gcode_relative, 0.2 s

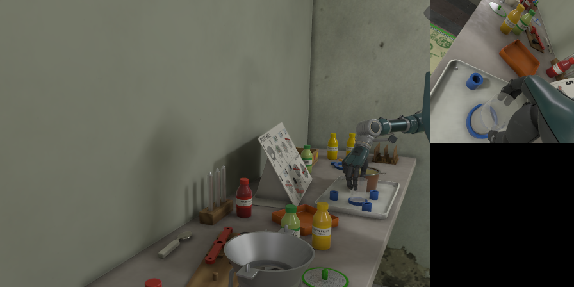R 366 17 71, -1 -1 -100, -12 99 -1, 51, tips 14 14 124, 24 80 125, 6 79 125, -10 43 57, -22 41 52. Base. Camera -467 1387 540, 76 -62 -20, -64 -77 -1

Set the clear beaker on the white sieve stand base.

G91 G1 X0.0 Y0.0 Z0.0 A0.0 B0.0 C0.0 S35.9
M100 (thumb) -0.7 -1.1 0.1
